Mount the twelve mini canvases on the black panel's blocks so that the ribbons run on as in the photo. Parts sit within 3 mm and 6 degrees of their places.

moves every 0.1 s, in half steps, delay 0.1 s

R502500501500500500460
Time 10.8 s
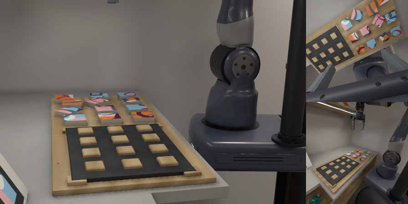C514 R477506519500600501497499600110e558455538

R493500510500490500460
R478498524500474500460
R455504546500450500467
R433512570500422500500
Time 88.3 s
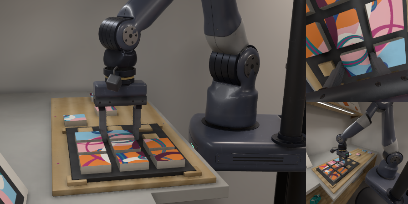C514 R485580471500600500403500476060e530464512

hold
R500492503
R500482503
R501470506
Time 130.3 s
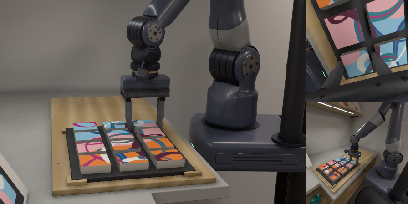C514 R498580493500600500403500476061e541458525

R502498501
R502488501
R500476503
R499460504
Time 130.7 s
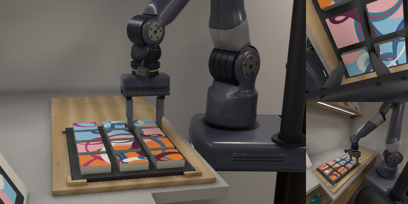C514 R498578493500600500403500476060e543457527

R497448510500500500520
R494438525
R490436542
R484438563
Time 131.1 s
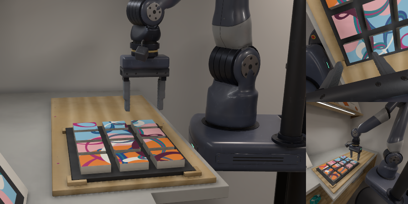C514 R497565498500600500403500476080e553455534

R480446579
R477456587
R477464587
R481476570
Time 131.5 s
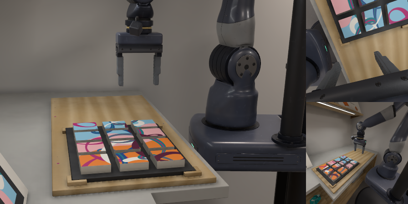C514 R492555516500600499403500476080e562455539

R487486549
R492494529
R497498510
hold
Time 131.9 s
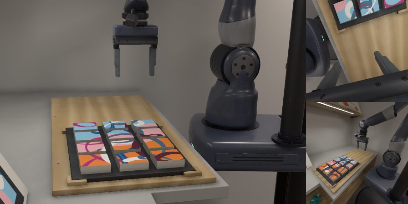C514 R491553523500600500403500476080e563455539

hold
hold
hold
hold
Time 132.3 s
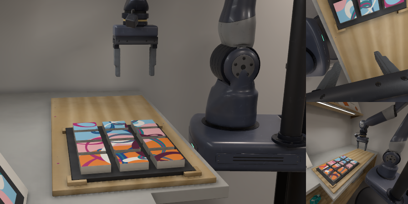C514 R491553523500600500403500476080e563455539

hold
hold
hold
hold
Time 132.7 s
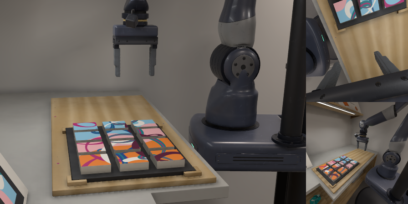C514 R491553523500600500403500476080e563455539

done
